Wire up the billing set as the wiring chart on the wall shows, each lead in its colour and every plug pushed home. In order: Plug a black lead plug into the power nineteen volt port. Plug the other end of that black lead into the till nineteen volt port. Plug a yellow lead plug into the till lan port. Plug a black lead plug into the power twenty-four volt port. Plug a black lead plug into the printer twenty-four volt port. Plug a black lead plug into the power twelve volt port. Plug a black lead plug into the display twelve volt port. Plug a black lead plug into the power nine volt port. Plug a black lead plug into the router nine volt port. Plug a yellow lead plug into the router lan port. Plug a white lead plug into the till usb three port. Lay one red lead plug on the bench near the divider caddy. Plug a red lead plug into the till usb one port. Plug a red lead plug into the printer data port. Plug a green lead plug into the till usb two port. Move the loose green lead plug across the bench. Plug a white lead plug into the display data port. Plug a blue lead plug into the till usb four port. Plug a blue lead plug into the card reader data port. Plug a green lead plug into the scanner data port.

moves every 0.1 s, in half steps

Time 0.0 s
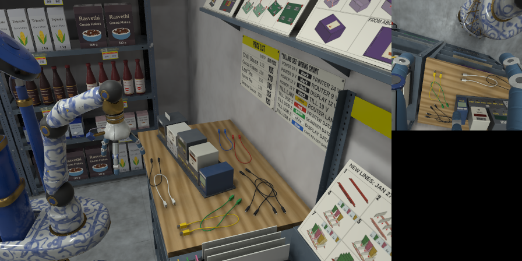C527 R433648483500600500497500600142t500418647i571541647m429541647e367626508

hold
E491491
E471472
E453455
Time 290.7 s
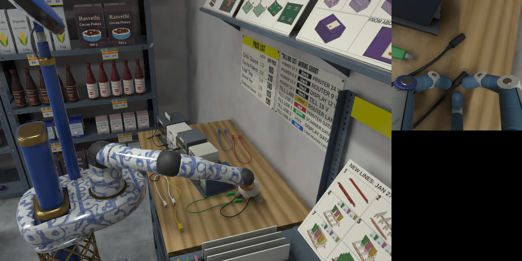C527 R562731536524578558595469502019t500483632i515509632m485510632e476649476

R500504500506498496500
R500506500506500496500m504497500
R500506500t500504500i496498500m504497500
R498506499i496498501m504497500
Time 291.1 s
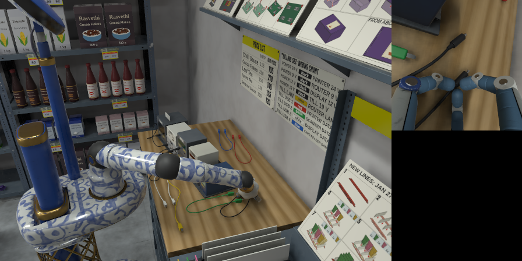C527 R562732535525576560594467501010t500488632i512507632m489507632e475651474

R501506498t500503501i496498501m504497500
Rt500498501i496497500m499499500
Rt500501499i498498498m502497498
Rt500503497i496497496m505496495
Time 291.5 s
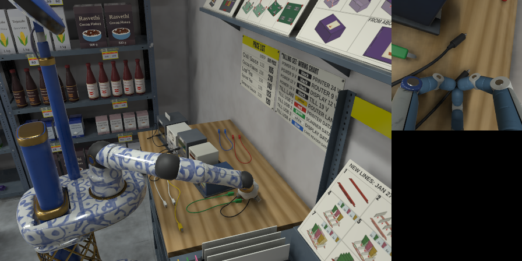C527 R562732535526575561594467501005t500489633i509505633m491506633e475651474

Rt500506496i494497494m507495494
Rt500507495i493497495m508494493
Rt500508495i491495494m511492491
Ri491495494m511491490
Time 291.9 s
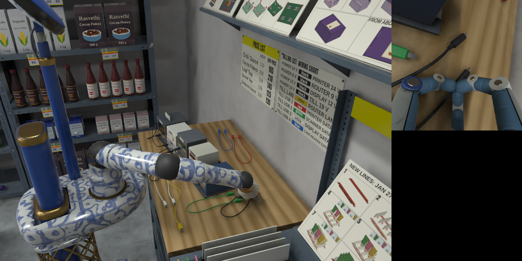C527 R561732535525575561594467501001t500490632i506503629m493506632e475651474

Rt500509494
Rm512491490
hold
hold
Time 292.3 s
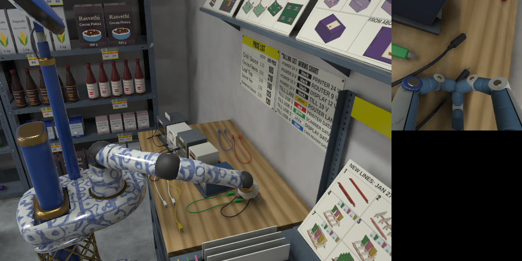C527 R561732535525575560594467501001t500491632i505503630m493506633e475651474

hold
Re506488512
Re510474525
R501504503e512466535
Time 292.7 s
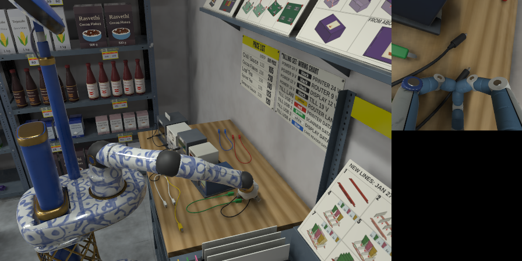C527 R561732535525575561594467501001t500491632i506503630m493506633e476648476

R501502503e512466539
Re512468544
Re511470545
Re512474548
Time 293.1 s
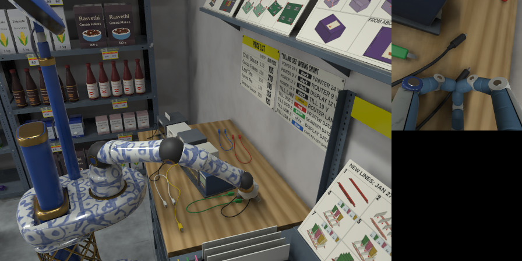C527 R561732535525576560595467501001t500491632i506503630m493506633e478640485

R501502503e512478550
Re512480554
R503500504e513484557
R504500502501498498500e509492542
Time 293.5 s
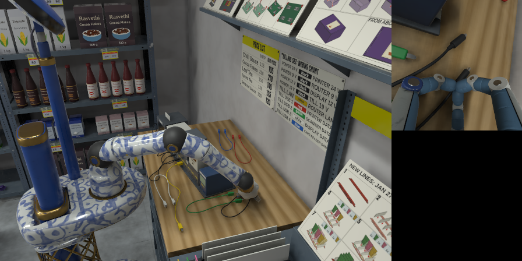C527 R561732535525576560595468501001t500491632i506503630m493506633e481635497

Re504498520
R500500500t500509494i492496494m511491490
Ri491495493m512491489
Rt500508495i493496495m511492491
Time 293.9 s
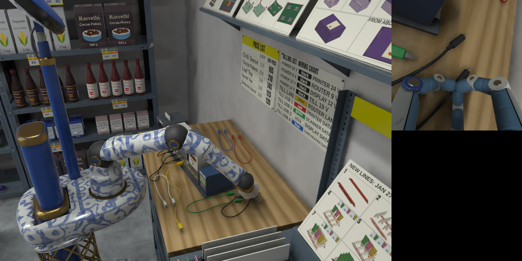C527 R562732535525575561594467502001t500491632i505503630m493506633e481635499

R500498500t500507496i494497497m509493493
R500488500503502499500
R500474500505502498500i494497496
R500460500509500495500m509492492
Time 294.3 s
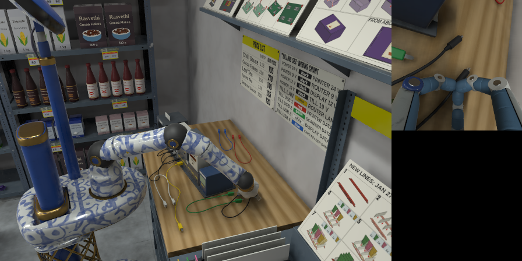C527 R562731535526575561594467501001t500491633i505503630m493507633e480634498

R501450498513500495500
R500442496519502493500
R502436496523504489500
R502434496528504487500t500508494i493496495m510492491
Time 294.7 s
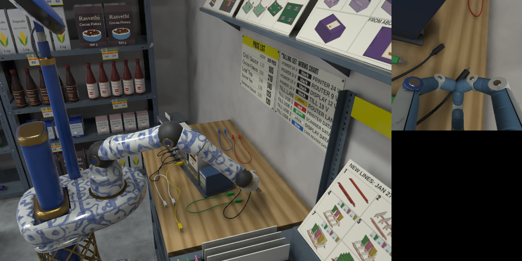C527 R562717535531564570592461494001t500491633i505503630m493506633e477629492

R504432497531504486500t500509494i492495494m511491490
R504432495531506486500t500510493i491495493m512491489
R504432495534506485500i490494493m513490489
R504428497535506483500
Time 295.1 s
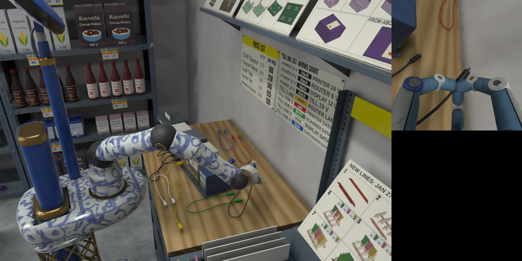C527 R563703535539546580588455483001t500491633i505503630m493507633e472627482

R504422495532506484500m513490488
R506414496527508486500
R507406499521510488500
R508400497515512492500
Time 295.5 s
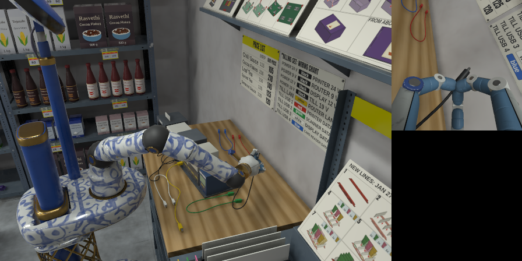C527 R565682534549522584580451466000t500491633i505503631m493506634e466624476

R508398497509512495500
R507400499504512497500t500508494i493496495m510492491
R505398498501512498500
R496398494500512500500
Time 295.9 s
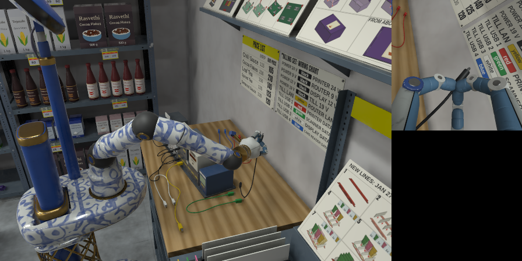C527 R567662534557518581576451457001t500491633i505503631m493506634e458611479

R487398489502512501500
R478402485502510501500
R470404479500510500500
R462408477501508498500
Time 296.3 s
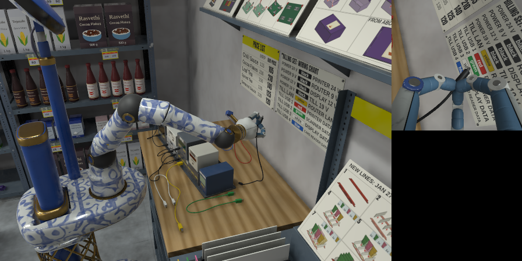C527 R563637530564518574571451450001t500491633i505503631m493506634e446598485

R458410477501508498500
R457410475500508500500t500509494i491495494m512491490
R456410477500508500500t500510493i490495493m513491489
R457410475500508500500t500511492i490494492m514490488
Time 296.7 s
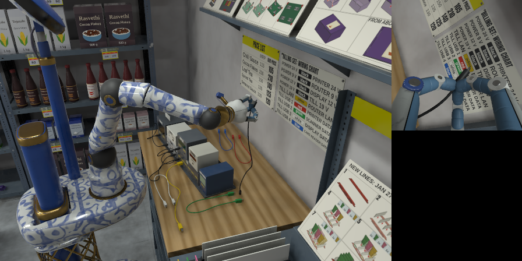C527 R554620525569518570568451446000t500491633i505503631m493506634e431588493

R457410475500508500500
R458412476500506500500
R459418478500506500500
R467432480501506498500
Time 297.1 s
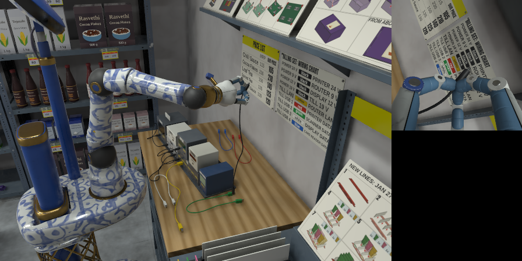C527 R544598519573518565564451441000t500491633i505503631m493506634e420582503

R476450484501504498500
R488472492t500510493i491495493m512491489
R496490498500500500500t500509494i492496495m511492491
Rt500508494i493496495m510492491
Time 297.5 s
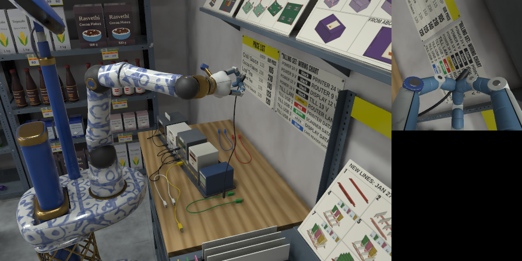C527 R540591517575517564563451440000t500491633i505503631m493506634e417581506

hold
hold
hold
R501500498
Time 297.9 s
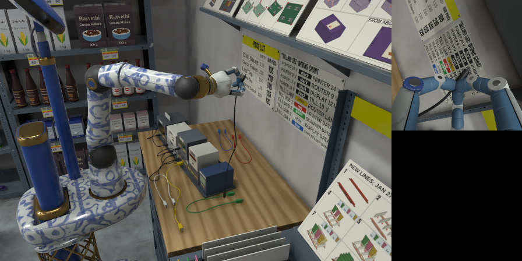C527 R541591517575517564563451440000t500491634i505503631m493506634e417581506

hold
hold
R500500500
hold
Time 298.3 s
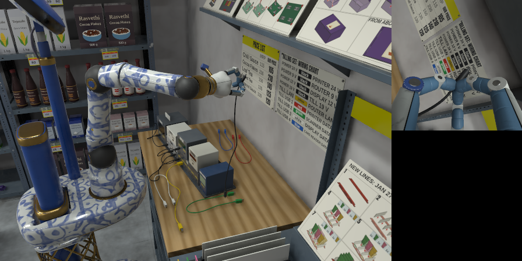C527 R541592517575517564563451440000t500491634i505503631m493506634e418581506

hold
hold
hold
hold
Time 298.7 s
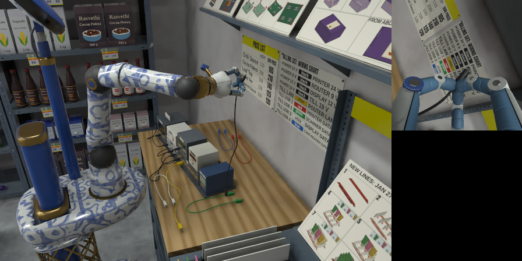C527 R541592517575517564563451440000t500491634i505503631m493506634e418581506

hold
hold
hold
hold
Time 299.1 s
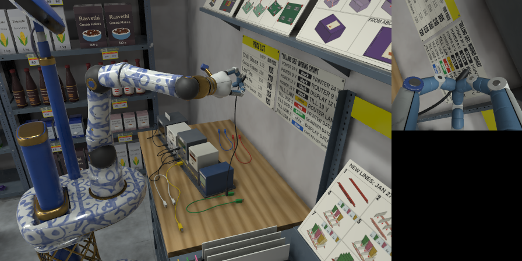C527 R541592517575517564563451440000t500491634i505503631m493506634e418581506

hold
hold
hold
hold
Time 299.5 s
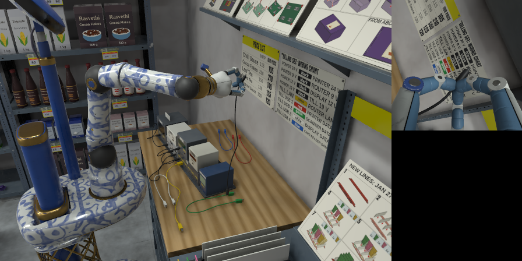C527 R541592517575517564563451440000t500491634i505503631m493506634e418581506

hold
hold
hold
hold
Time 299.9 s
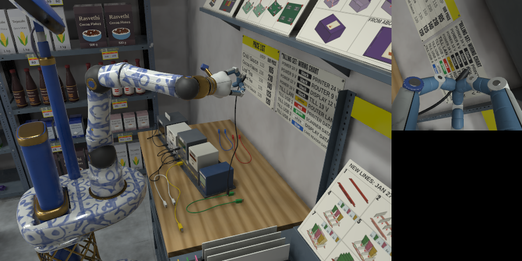C527 R541592517575517564563451440000t500491634i505503631m493506634e418581506

hold
hold
hold
hold
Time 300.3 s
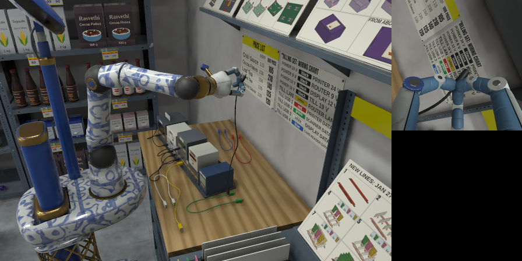C527 R541592517575517564563451440000t500491634i505503631m493506634e418581506

hold
hold
hold
hold
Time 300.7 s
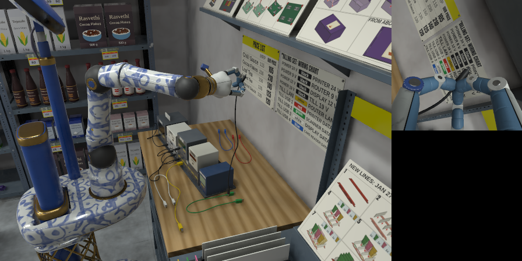C527 R541592517575517564563451440000t500491634i505503631m493506634e418581506

hold
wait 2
R500498500
R500488500500502500500
R499474497499502502500
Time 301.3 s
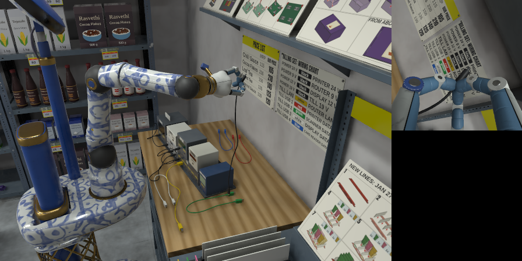C527 R541591516575517564563451439000t500491634i505503631m493506634e417581506

R498460499496502503500
R501452498496504503500
R501440498496506503500
R501430498497506505500
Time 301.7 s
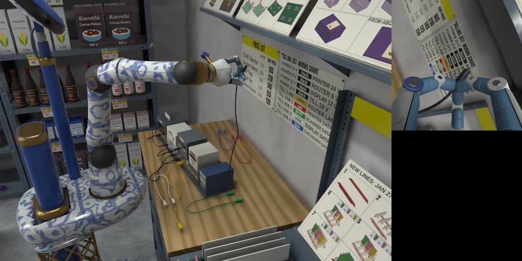C527 R541582516576520562562451439000t500491634i505503631m493506634e418581506

R501428498497506505500
R501428498496506505500
R501438498496506503500
R501452498499504502500
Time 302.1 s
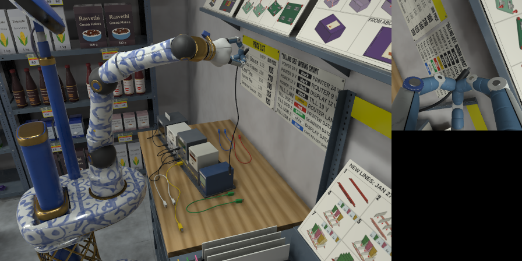C527 R541565515578526557561452438000t500491634i505503631m493506634e422582504

R501474498500502500500
hold
hold
hold
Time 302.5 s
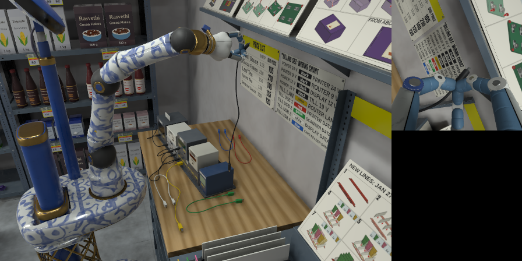C527 R541562515578526556561452437000t500491634i505503631m493506634e423583503

hold
hold
B498500500
B491501500
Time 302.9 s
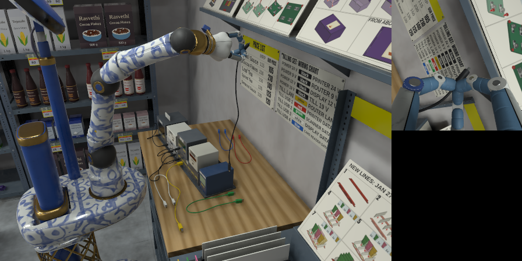C527 R541562515579526556561452437000t500491634i505503631m493506634e423583503

B480503500
B469505500
B459507501
B450508501
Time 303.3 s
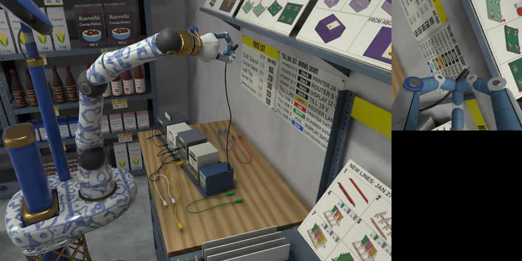C527 R529562512578526556561452437000t500491634i505503631m493506634e410583499

B444508500
B439509500
B436510501
B436510501
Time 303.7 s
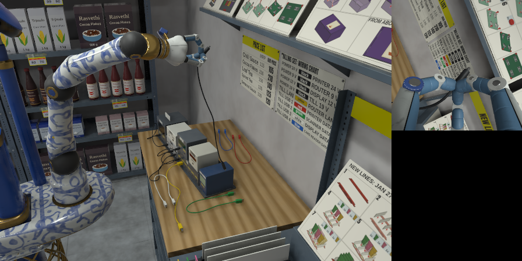C527 R503562504578526557561452437000t500491634i505503631m493506634e385583491

B437510500
B440509500
B447508501
B454507501
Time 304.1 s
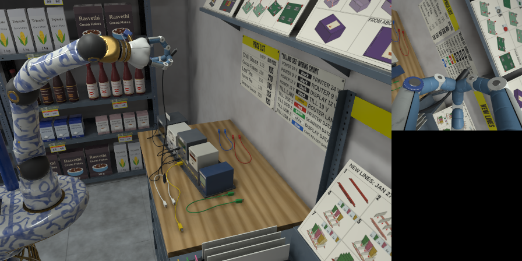C527 R477561497578525557561451437000t500491634i505503631m493506634e360583484

B463506500
B473504500
B484502500
hold
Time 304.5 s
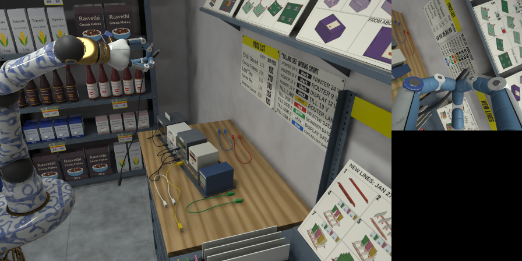C527 R466561493578525557561451437000t500491634i505503631m493506634e348583480

hold
hold
hold
hold
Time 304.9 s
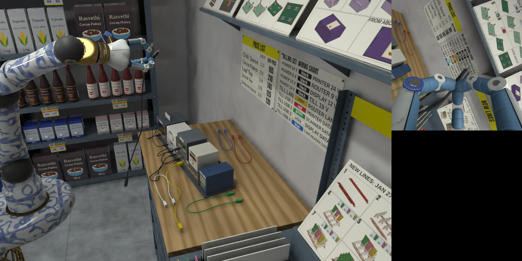C527 R466562493578526557561452437000t500491634i505503631m493506634e348583480

hold
hold
hold
hold
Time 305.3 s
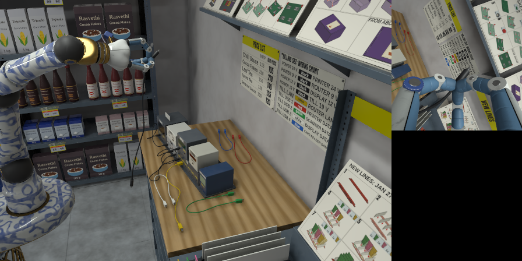C527 R466562493578526557561452437000t500491634i505503631m493506634e348583480

R500506500
R500518500e500518500
R500532500e501536498
R500544500e497542501
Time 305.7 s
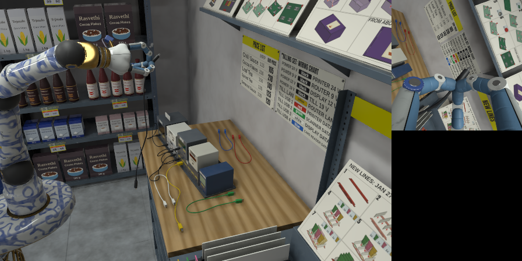C527 R466566493578526557561452437000t500491634i505503631m493506634e348586480

R500550500e494538504
R500544500e496538503
R500538500e500540500
R500540500e500540500
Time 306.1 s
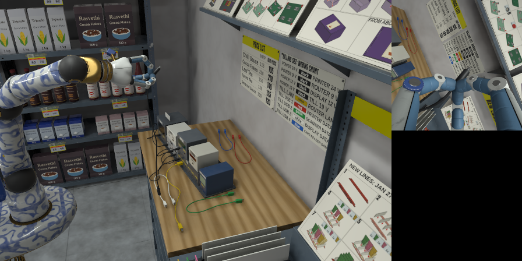C527 R466576493578526557561451437000t500491634i505503631m493506634e347595481

R500540500e500540500
R500536500e502540501
R500528500e506542496
R500514500e507532495
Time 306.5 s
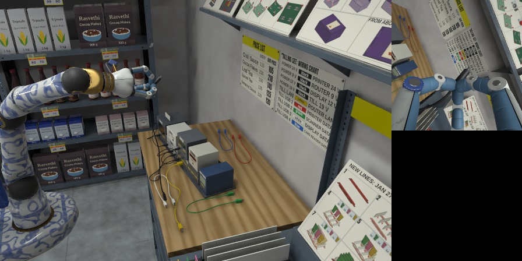C527 R466584493578526557561452437000t500491634i505503631m493506634e347604481

hold
hold
hold
hold
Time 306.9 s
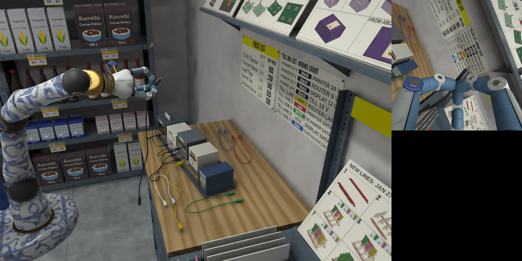C527 R466584493578526557561452437000t500491634i505503631m493506634e348605480

hold
hold
hold
hold
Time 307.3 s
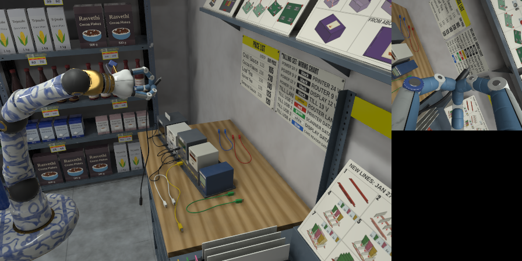C527 R466584493578526557561452437000t500491634i505503631m493506634e348605480

hold
hold
hold
hold
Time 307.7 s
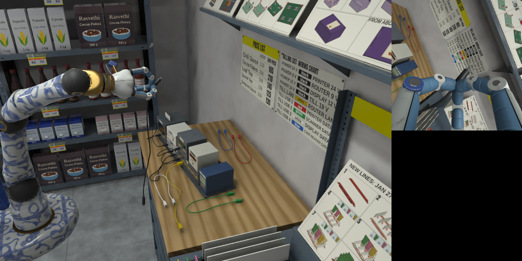C527 R466584493578526557561452437000t500491634i505503631m493506634e348605480

R503504512499500502500
R510510525498500504500
R517514537496502505500
R521518548495502506500
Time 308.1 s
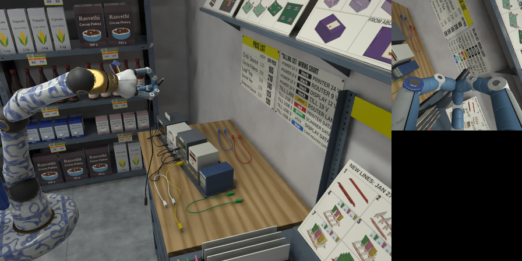C527 R468586498578528556562452438000t500491634i505503631m493506634e349606481

R524520561495502506500t500509494i492496494m511492490
R526524570494504508500t500510493i491495493m512491489
R526528584493504510500t500511492i490495492m513490488
R519530594492504512500i489494491m514490487
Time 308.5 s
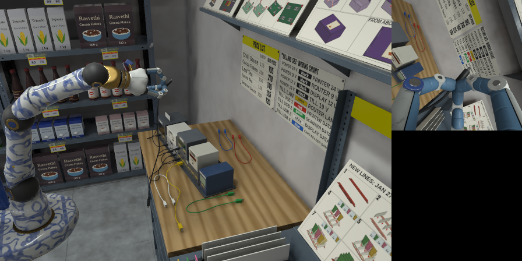C527 R473591511577535553563453439000t500491634i505503631m493506634e353606485

R498532595492504512500
R478532596492504512500
R463532593492504512500
R460534592492504512500
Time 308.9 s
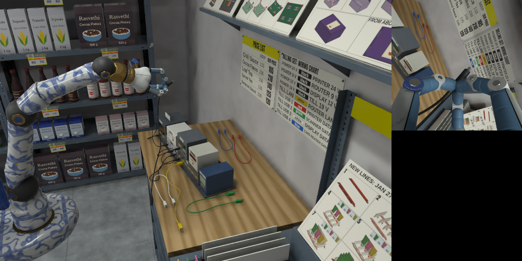C527 R471600535575545549566455440000t500491634i505503631m493506634e351605492

R455532592492504512500
R455530594494504513500
R455532592494504513500
R456534590491504514500t500510493i491495493m512491489
